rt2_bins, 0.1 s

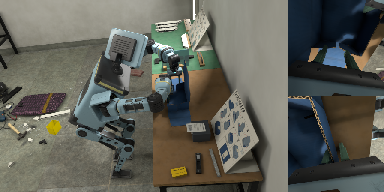R 482 -18 17, 0 0 -100, -100 -1 0, 22. L 564 121 84, 1 -2 -100, -100 0 -1, 54. Base. Camera 488 -1554 1326, -9 78 -63, 99 1 -12

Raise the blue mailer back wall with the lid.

0 128 123 145 128 128 128 205 128 128 128 128 128 128 126 128 128 128
